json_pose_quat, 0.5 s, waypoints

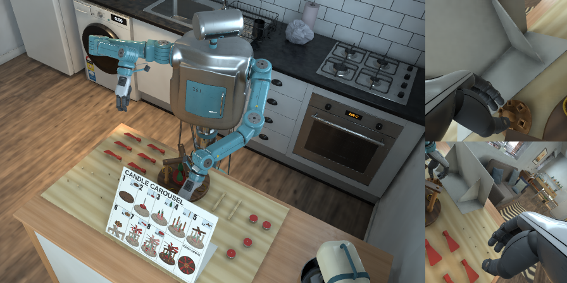R 385 -300 1202, 0 0 -100, 100 0 0, 23, tips 15 27 124, 24 66 125, 6 66 126. L 663 58 980, 0 0 -100, -96 29 0, 22, tips 15 -28 124, 24 -65 125, 6 -66 125. Base. Camera 1540 286 2264, -70 -11 -70, -23 97 8
{"right": {"position": [0.385, -0.300, 1.202], "rotation": [0.002, 0.706, 0.708, 0.000], "gripper": 0.023, "thumb": [0.015, 0.027, 0.124], "index": [0.024, 0.066, 0.125], "middle": [0.006, 0.066, 0.126]}, "left": {"position": [0.663, 0.058, 0.980], "rotation": [0.000, -0.598, 0.802, 0.002], "gripper": 0.022, "thumb": [0.015, -0.028, 0.124], "index": [0.024, -0.065, 0.125], "middle": [0.006, -0.066, 0.125]}, "base": [0.000, 0.000, 0.000]}

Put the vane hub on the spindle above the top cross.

{"right": {"gripper": 0.024, "thumb": [0.015, 0.027, 0.125], "middle": [0.006, 0.065, 0.126]}, "left": {"position": [0.663, 0.057, 0.961], "rotation": [0.001, -0.597, 0.802, -0.002], "thumb": [0.015, -0.029, 0.124], "index": [0.024, -0.066, 0.125], "middle": [0.006, -0.065, 0.125]}}
